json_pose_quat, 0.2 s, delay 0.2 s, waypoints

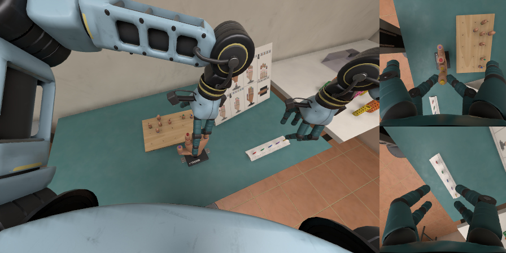R 390 -319 201, 0 0 -100, 100 -4 0, 45, tips 19 -31 131, 19 31 131, -19 31 131, -19 -31 131. L 334 17 249, -8 24 -97, 95 32 0, 112, tips 19 84 122, 19 -84 122, -19 -15 131, -19 14 131. Base. Camera 124 6 567, 55 6 -83, 10 -99 0
{"right": {"position": [0.390, -0.319, 0.201], "rotation": [0.001, 0.722, 0.692, 0.001], "gripper": 0.045, "thumb": [0.019, -0.031, 0.131], "index": [0.019, 0.031, 0.131], "middle": [-0.019, 0.031, 0.131], "ring": [-0.019, -0.031, 0.131]}, "left": {"position": [0.334, 0.017, 0.249], "rotation": [0.102, -0.576, -0.807, -0.076], "gripper": 0.112, "thumb": [0.019, 0.084, 0.122], "index": [0.019, -0.084, 0.122], "middle": [-0.019, -0.015, 0.131], "ring": [-0.019, 0.014, 0.131]}, "base": [0.000, 0.000, 0.000]}

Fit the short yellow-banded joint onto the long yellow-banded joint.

{"right": {"position": [0.390, -0.318, 0.201], "index": [0.019, 0.032, 0.131], "middle": [-0.019, 0.032, 0.131]}, "left": {"position": [0.332, 0.023, 0.247], "rotation": [0.103, -0.582, -0.803, -0.073], "index": [0.019, -0.083, 0.122], "middle": [-0.019, 0.001, 0.124], "ring": [-0.019, -0.001, 0.124]}, "base": [0.000, 0.000, -0.001]}
